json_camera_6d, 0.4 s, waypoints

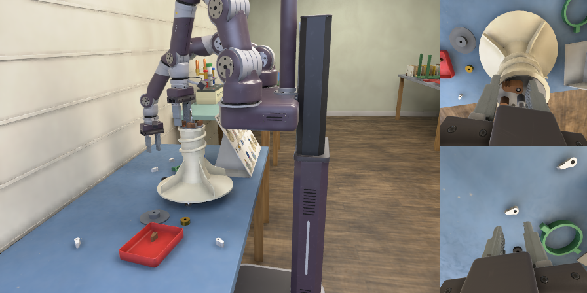R -302 11 1507, 3 96 29, 84 -18 51, 32. L -135 -91 1199, 4 96 28, 55 -26 79, 42. Base. Camera 548, -4 -96 -29
{"right": {"position": [-0.302, 0.011, 1.507], "rotation": [-0.543, -0.228, 0.808, 0.839, -0.183, 0.512], "gripper": 0.032}, "left": {"position": [-0.135, -0.091, 1.199], "rotation": [-0.832, -0.123, 0.541, 0.553, -0.257, 0.792], "gripper": 0.042}, "base": [0.000, 0.000, 0.000]}

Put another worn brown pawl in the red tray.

{"right": {"position": [-0.302, 0.011, 1.507], "rotation": [-0.543, -0.228, 0.808, 0.839, -0.183, 0.512], "gripper": 0.032}, "left": {"position": [-0.135, -0.091, 1.200], "rotation": [-0.832, -0.123, 0.541, 0.553, -0.259, 0.792], "gripper": 0.002}, "base": [0.000, 0.000, 0.000]}
